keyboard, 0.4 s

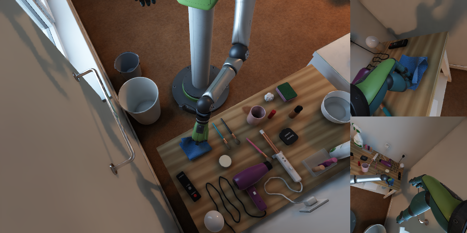R -133 471 640, 0 100 0, 24 0 -97, 96, tips 15 -12 123, 21 106 124, 4 106 125, -13 107 122, -28 104 102. L 5 1093 330, -1 100 0, 24 0 97, 0, tips 13 -39 125, 25 -48 125, 6 -50 125, -10 -40 59, -21 -40 54. Camera 1112, -9 92 38, 100 10 0

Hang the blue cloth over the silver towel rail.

L> r36 s1 k1 e1 ring 0 -1 -1 little 0 -1 -1
